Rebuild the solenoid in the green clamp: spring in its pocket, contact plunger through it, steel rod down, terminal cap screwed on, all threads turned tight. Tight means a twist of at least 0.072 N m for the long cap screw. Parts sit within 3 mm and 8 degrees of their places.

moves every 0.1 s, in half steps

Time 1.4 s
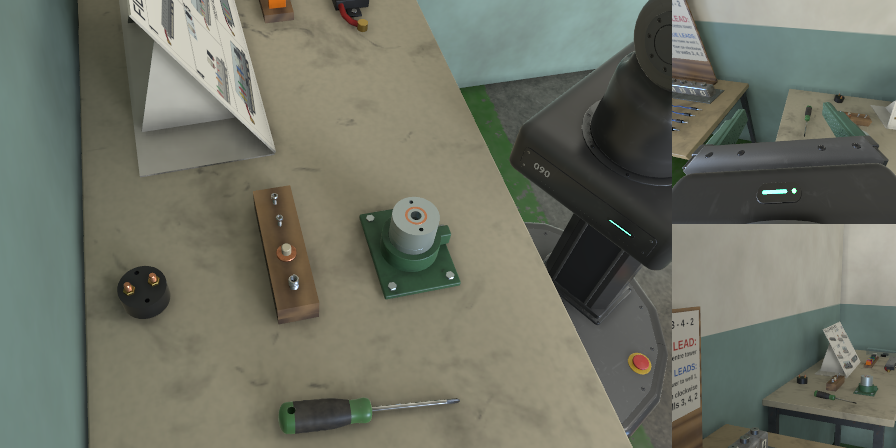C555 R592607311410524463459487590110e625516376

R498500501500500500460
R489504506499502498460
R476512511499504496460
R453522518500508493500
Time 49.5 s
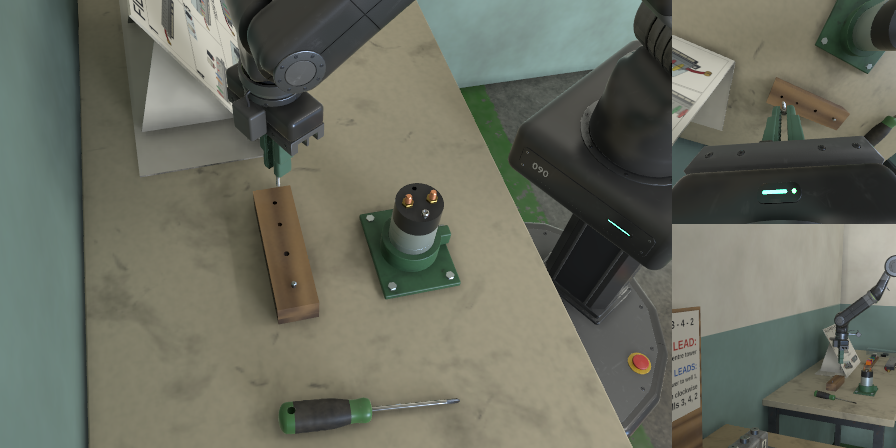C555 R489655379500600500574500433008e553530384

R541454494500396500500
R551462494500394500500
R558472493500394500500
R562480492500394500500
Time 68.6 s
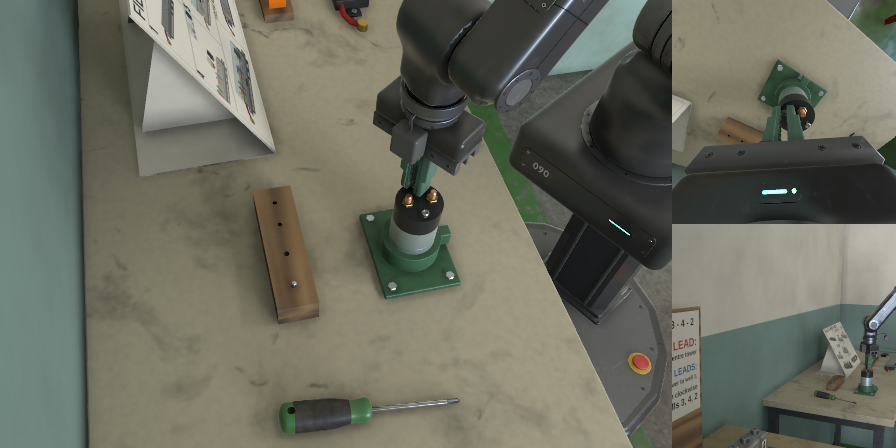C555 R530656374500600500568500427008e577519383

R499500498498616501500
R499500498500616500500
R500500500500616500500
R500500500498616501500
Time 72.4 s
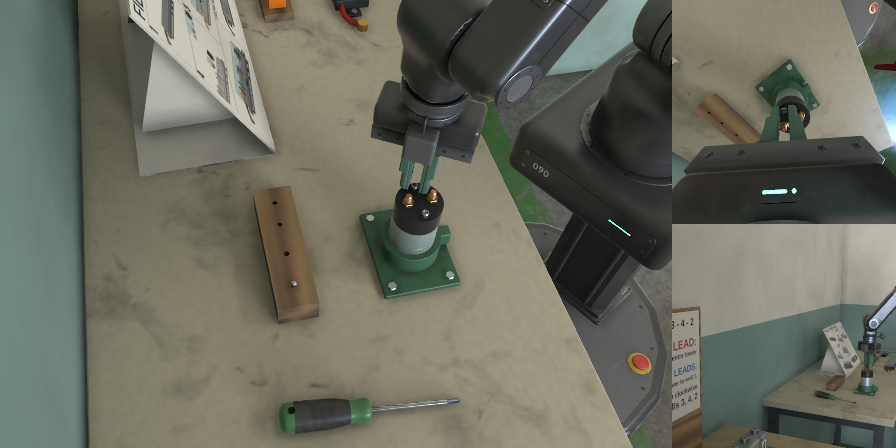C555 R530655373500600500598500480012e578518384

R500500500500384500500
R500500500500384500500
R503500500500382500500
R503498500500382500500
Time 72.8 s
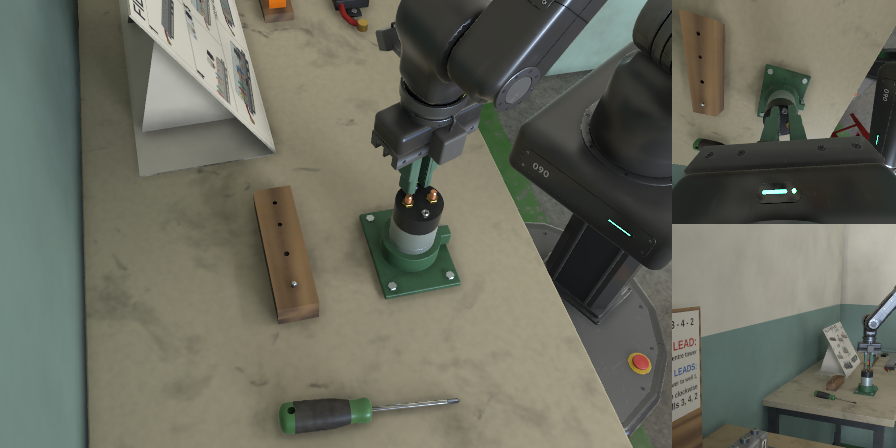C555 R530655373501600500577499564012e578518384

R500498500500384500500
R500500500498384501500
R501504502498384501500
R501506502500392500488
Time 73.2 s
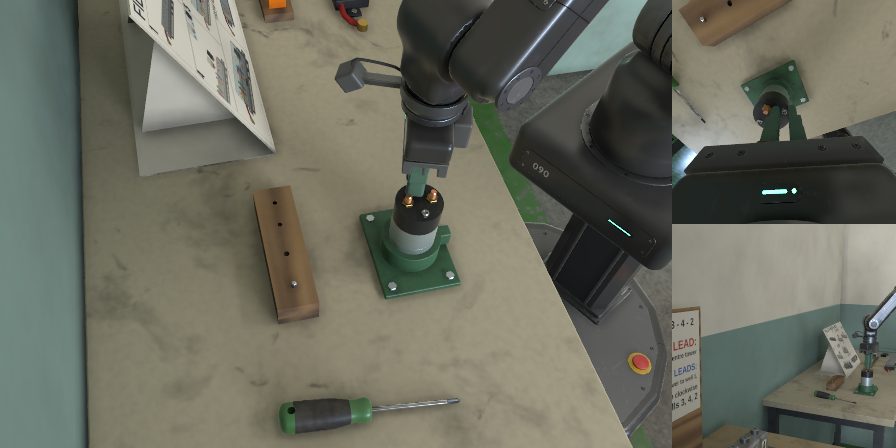C555 R530656373500600500499500600012e578518384

R500504500500432500500
R502500499500476500500
hold
hold
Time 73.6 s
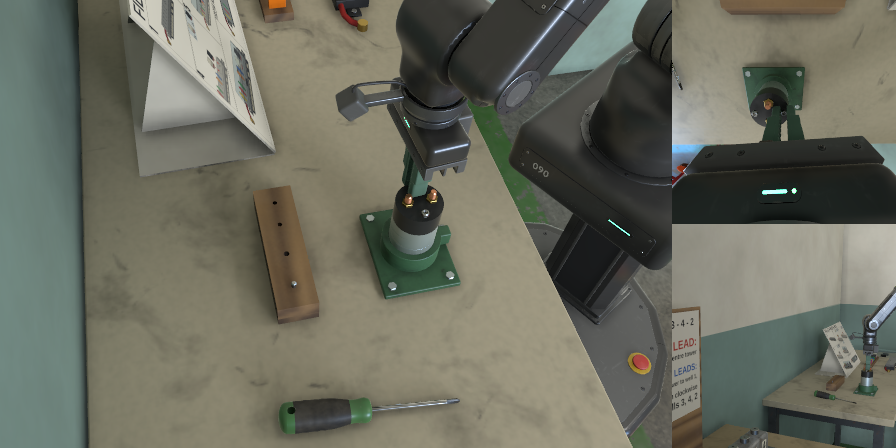C555 R530656373500600500468500595008e577519383

hold
R503498500500508500500
R503498500500550500500
R503498500500594500500
R503498500500614500500
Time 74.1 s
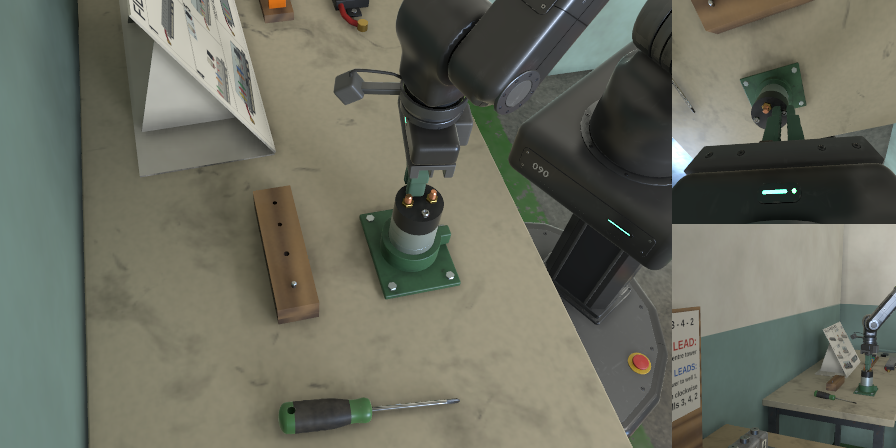C555 R530656373500600500504500600008e577519383

R503498500500618500500
R502498499500618500500
R502498499500618500500
R502498499500618500500
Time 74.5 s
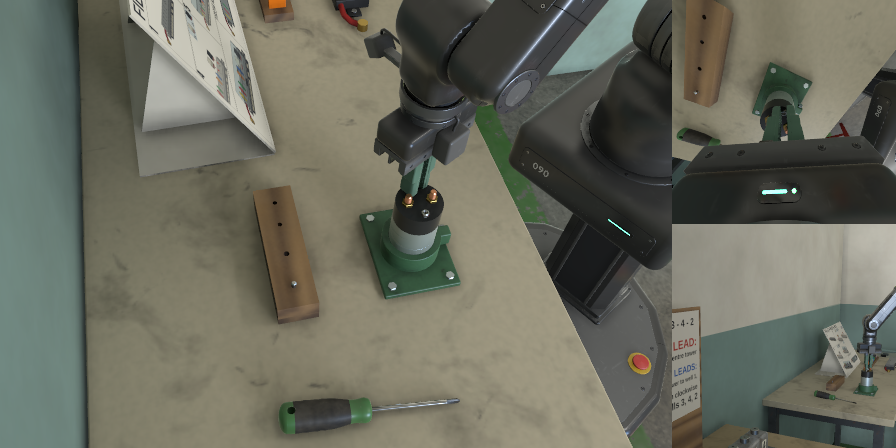C555 R530656374500600500580500559008e577519383

R502498499500618500500
R502498499500618500500
R500498497498618501500
R500498497498618501500
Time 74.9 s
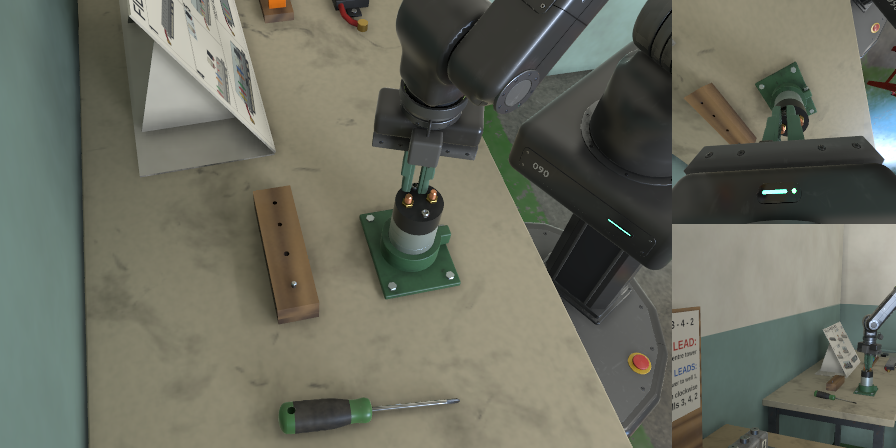C555 R530656374500600500597500474008e577519383

R500498497500618500500
R500498497500618500500
R500498497498618501500
R499498498498616501500
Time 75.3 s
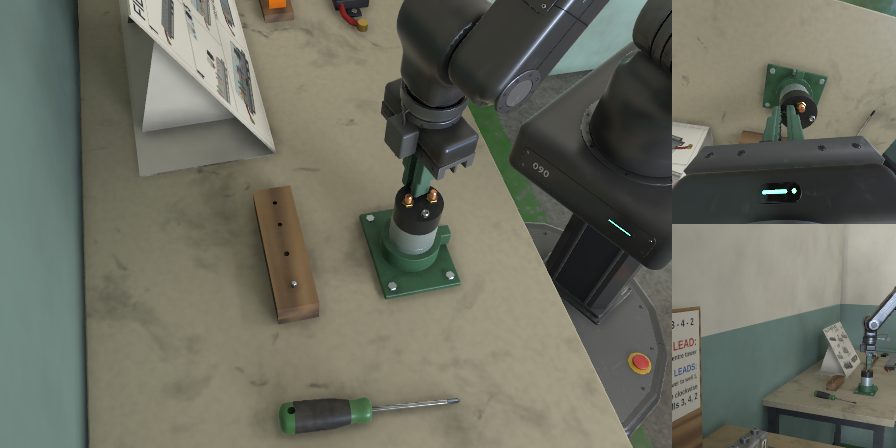C555 R530656374500600500540500408008e577519383

R499498498498616501500
R499498498500618500500
R499498498500618500500
R500498500500616503500
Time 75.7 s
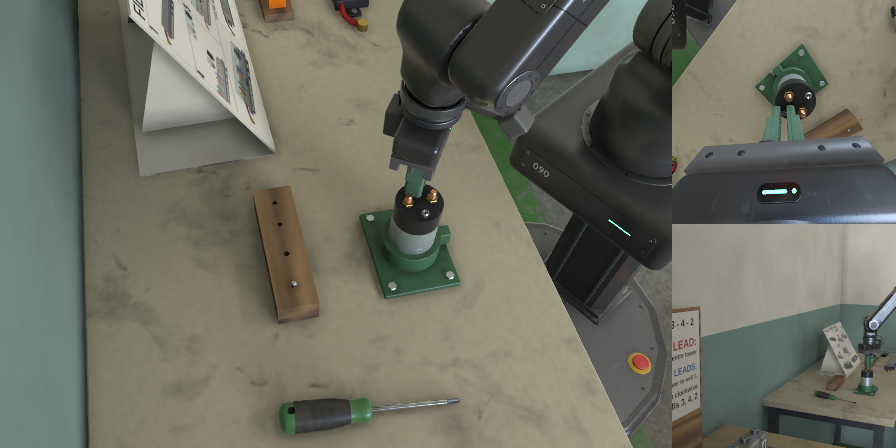C555 R530656373501600500454500411008e577519383

R500498500500616503500
R500498500500618500500
R500498500500618500500
R500498500500616500500
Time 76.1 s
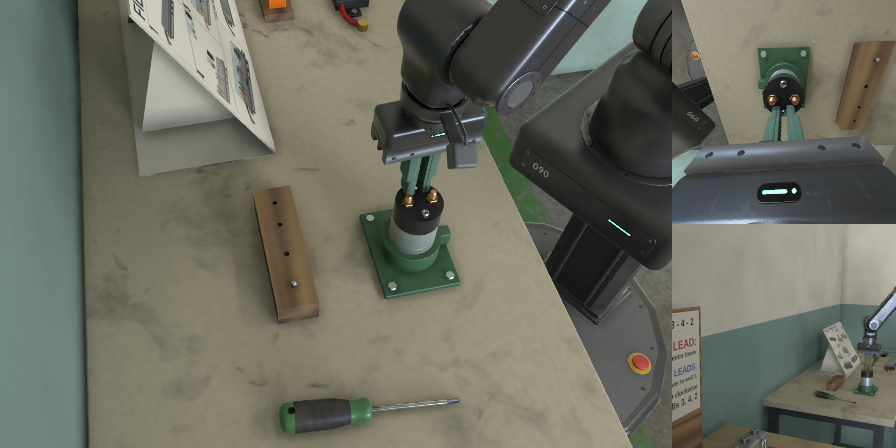C555 R530656373500600500402500480008e577519383

R501498502500616500500
R501498502500616500500
R501498502501608502510
R501498502501568502504
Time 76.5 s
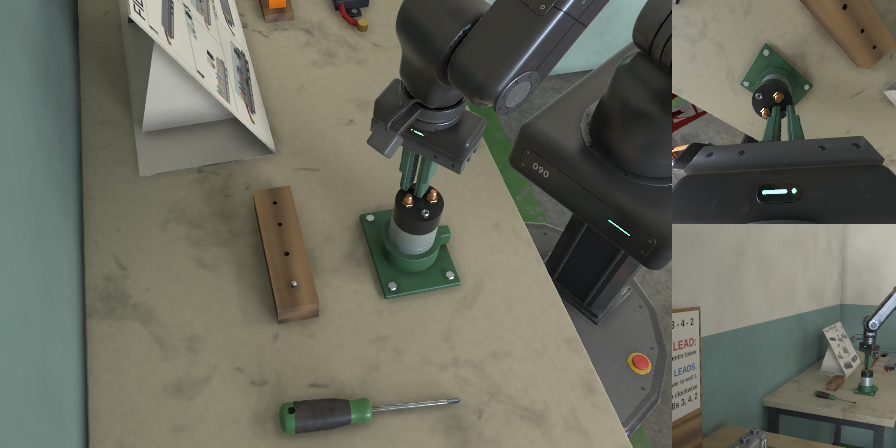C555 R530656373500600500421500562008e577519383

R501498502500524500500
hold
hold
hold
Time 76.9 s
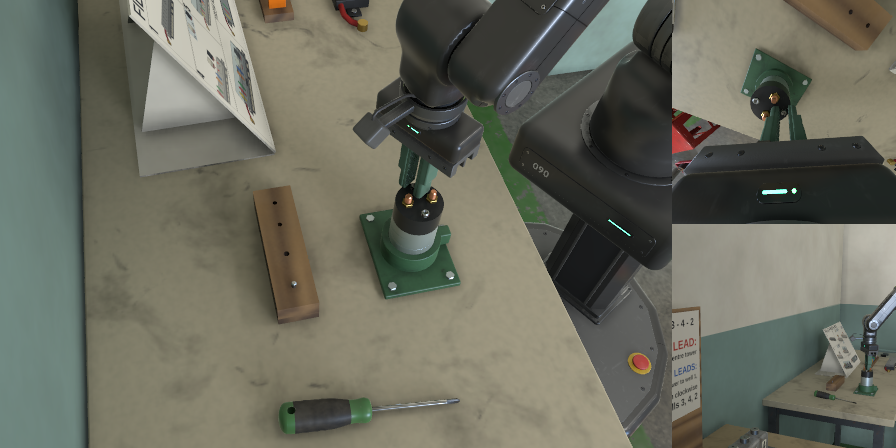C555 R530656373500600500428500570012e577519383

hold
hold
R502496499500450500500
R503492500500402500500
R503494500498386501500
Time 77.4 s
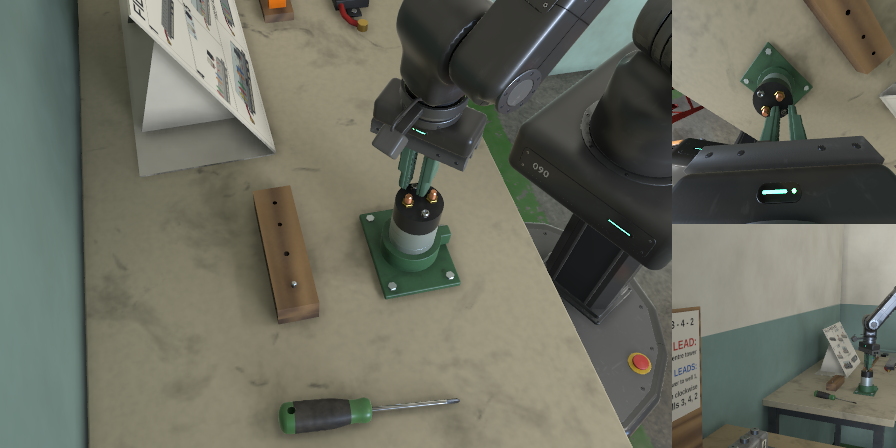C555 R530656373500600501408500539012e578518384

R501498502500384500500
R500498500500382500500
R500498500500382500500
R500500500500384500500
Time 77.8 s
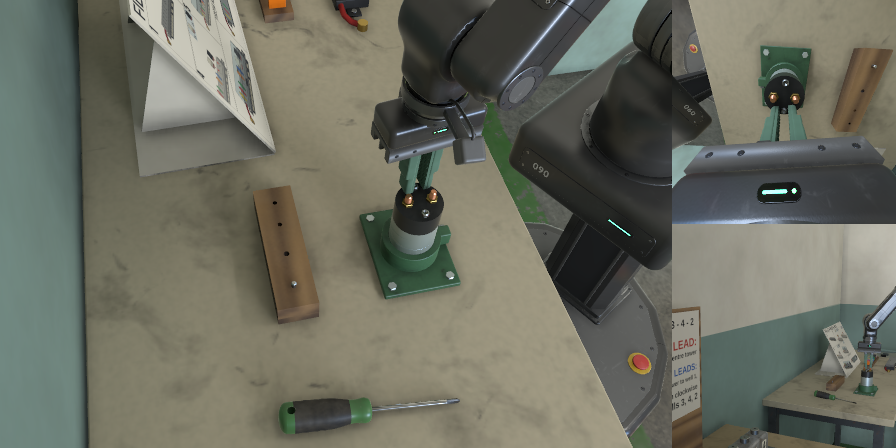C555 R530655373500600500412500453012e578518384

R503500500500384500500
R503498500500382500500
R500498500500382500500
R500500500500384500500
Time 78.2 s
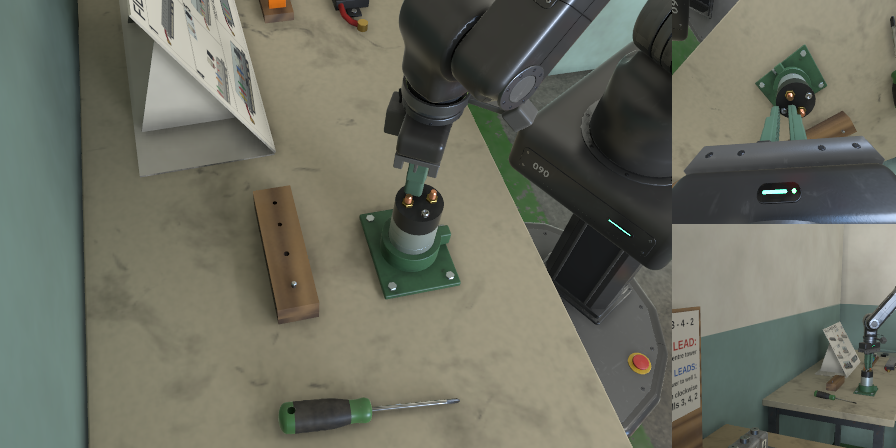C555 R530655373500600500482500402012e578518384

R501500502500384500500
R503500500500384500500
R502498499500382500500
R500498500500382500500
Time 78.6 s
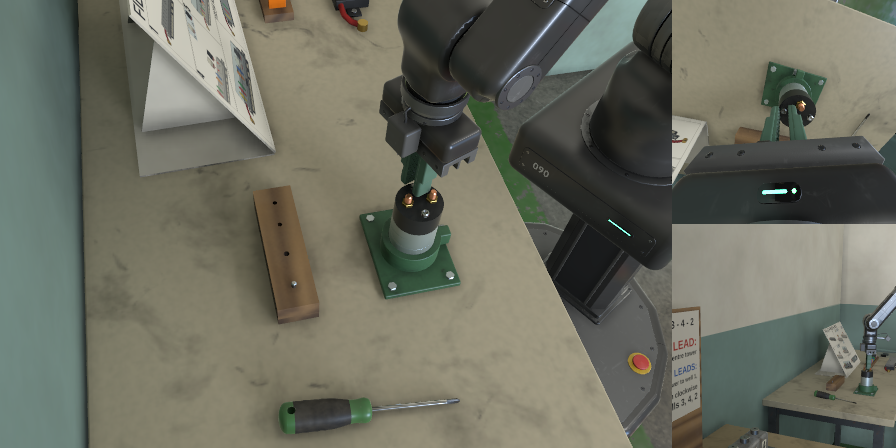C555 R530655373500600499565499424012e578518384

R501500502500384500500
R501500502500384500500
R503500500501382502500
R503500500501382502500
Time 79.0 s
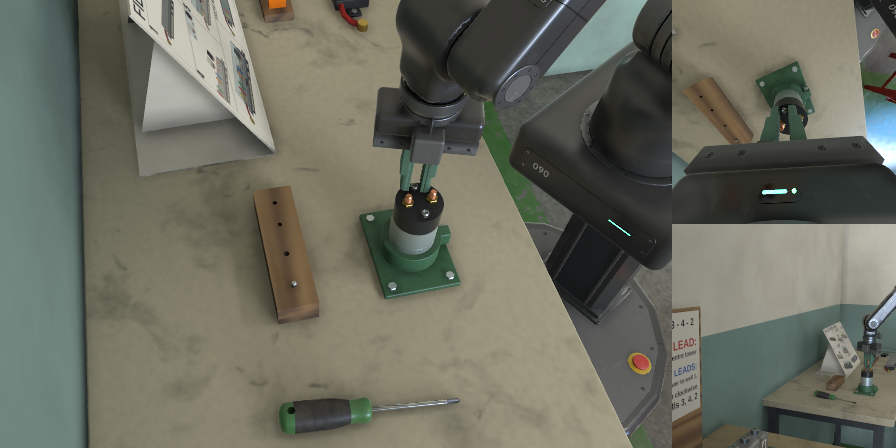C555 R530655373500600500600500503012e578518384

R500498500500384500500
R500498500500384500500
R501500502500384500500
R503500500500384500500
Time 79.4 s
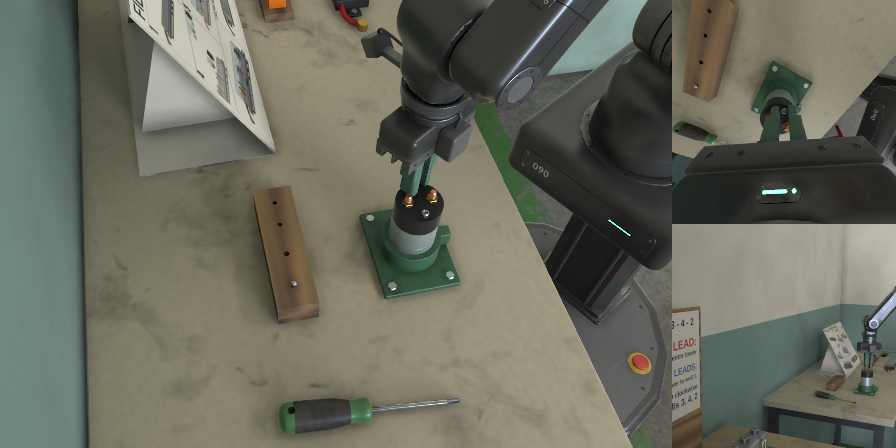C555 R530655373500600500561500579012e578518384

R500500500500382500500
R500502500500382500500
R501506502500392500488
R503506500500434500500
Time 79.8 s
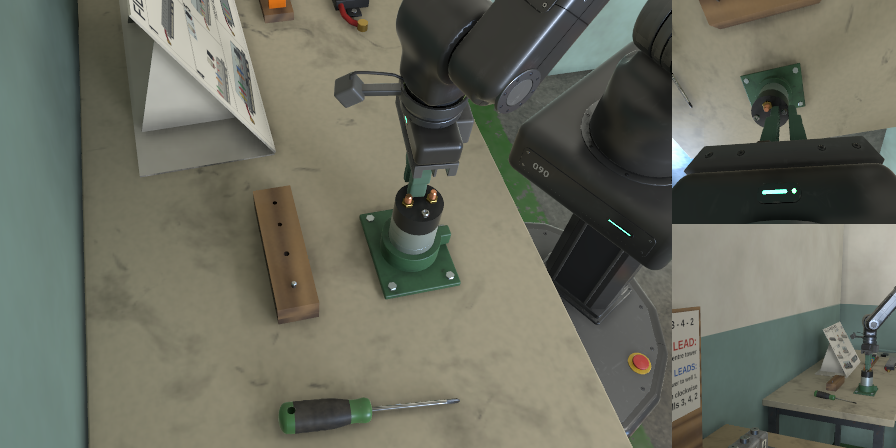C555 R530656373500600501479499598012e577519383

R503502500500476500500
hold
hold
hold
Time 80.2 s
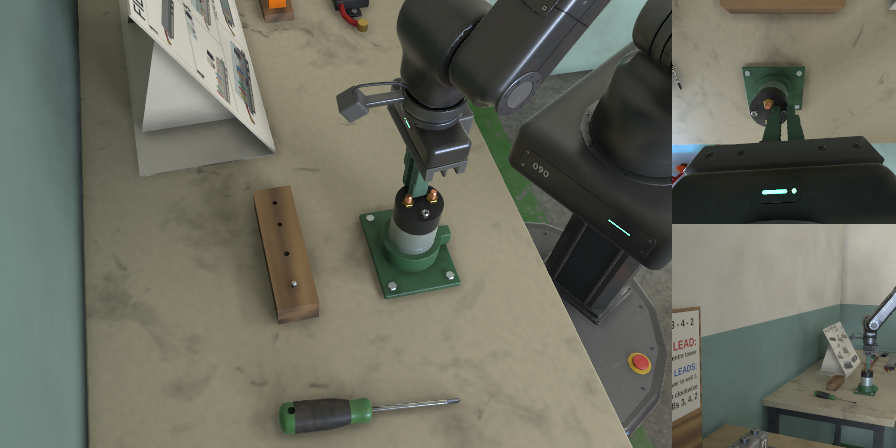C555 R530657373500600501468499595008e577519383

R500498500500510500500
R502498499500550500500
R502498499498594501500
R502498499498614501500
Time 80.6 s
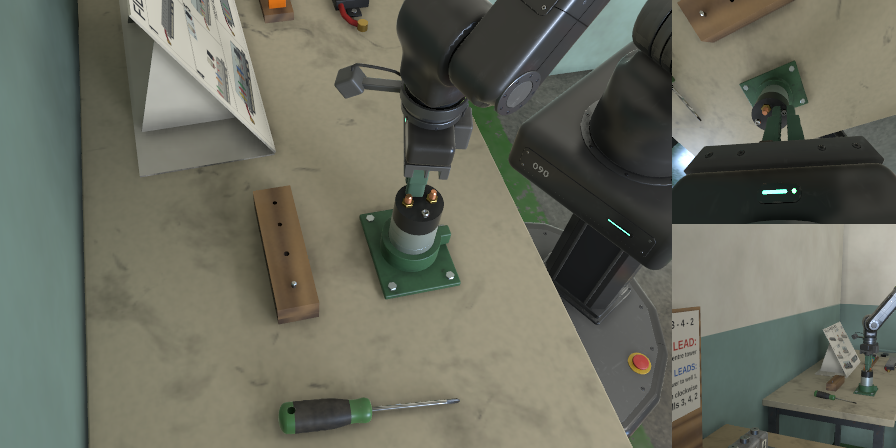C555 R530657373500600500516500599008e577519383

R502498499500616500500
R502498499500616500500
R502498499500616500500
R502498499500616500500
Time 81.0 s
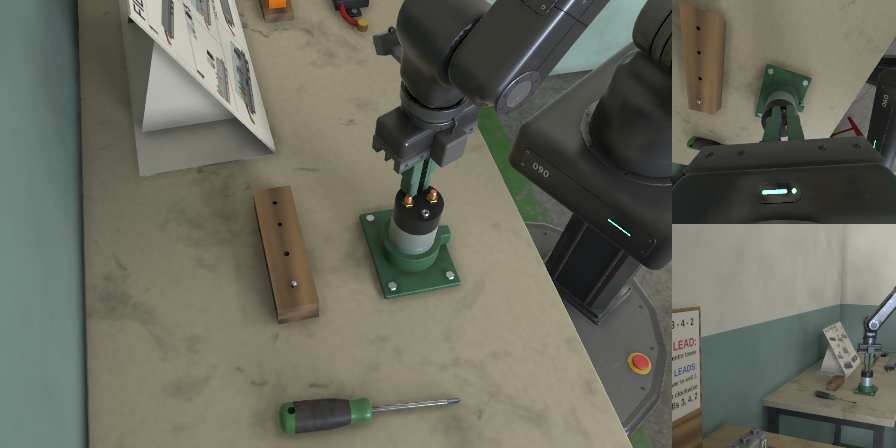C555 R530657373500600500587500550008e577519383

R502498499500618500500
R502498499500618500500
R502498499500616500500
R502498499498616501500
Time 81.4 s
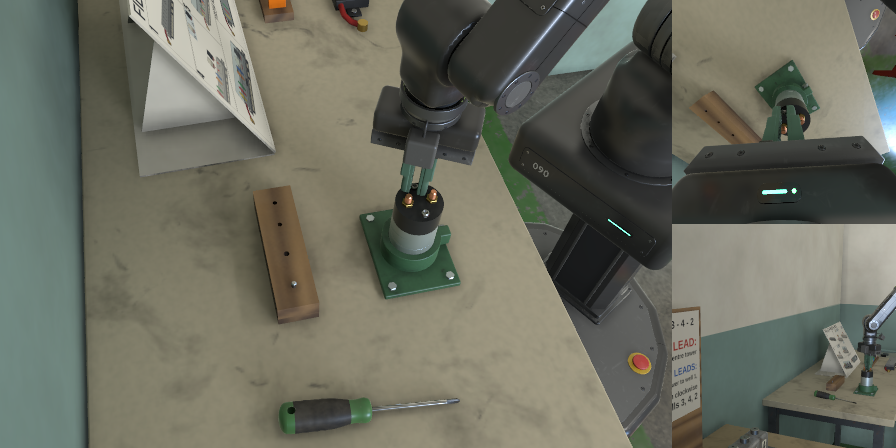C555 R530657373500600500597500474008e577519383

R502498499498618501500
R502498499500618500500
R502498499500616500500
R502498499500616500500
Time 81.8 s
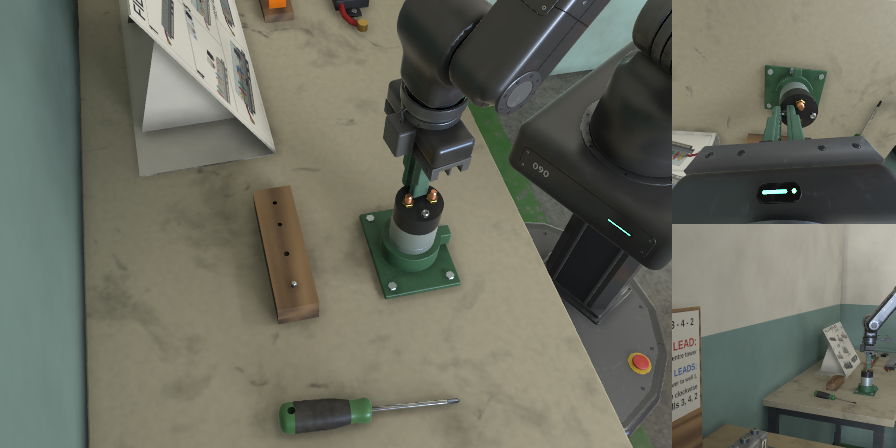C555 R530657373500600500530500405008e577519383

R500498500498616501500
R500498500498618501500
R500498500500618500500
R500498500500616500500
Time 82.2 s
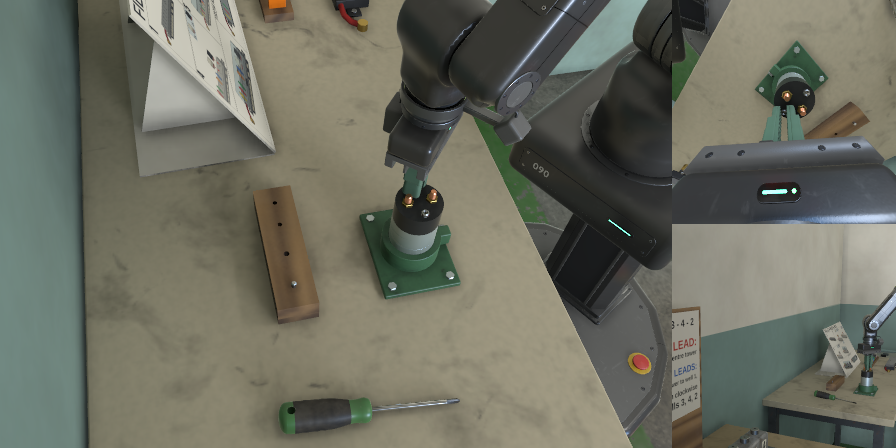C555 R530657373500600500444500417008e577519383

R500498500498616501500
R500498500498616501500
R500498500500618500500
R500496500500618500500
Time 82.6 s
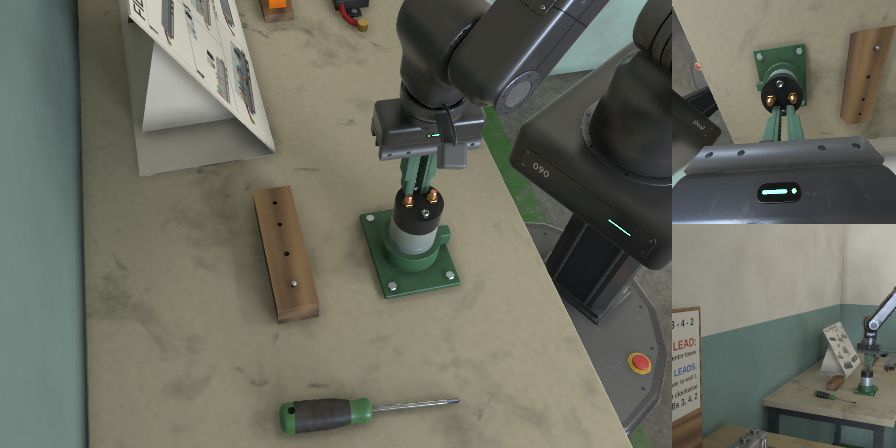C555 R530657373500600500400500491008e577519383

R500496500501616502500
R500496500501616502500
R500496500500608500510
R500496500498568501504
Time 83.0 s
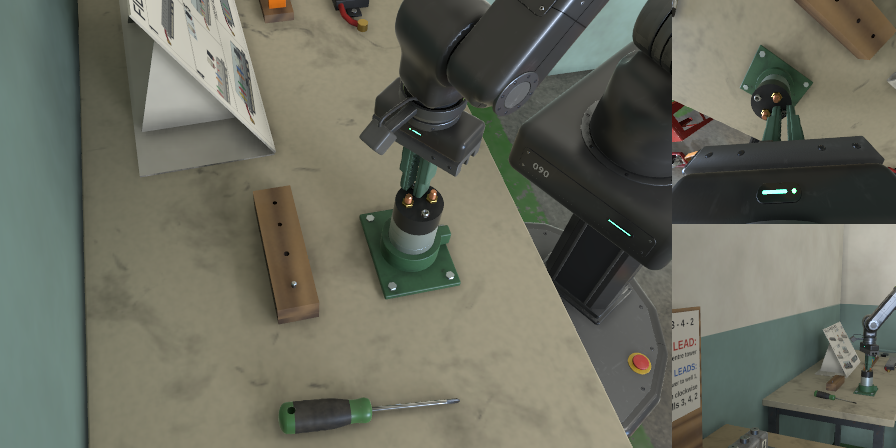C555 R530657373501600500425500566008e576519383

hold
hold
R503498500500500500500
hold
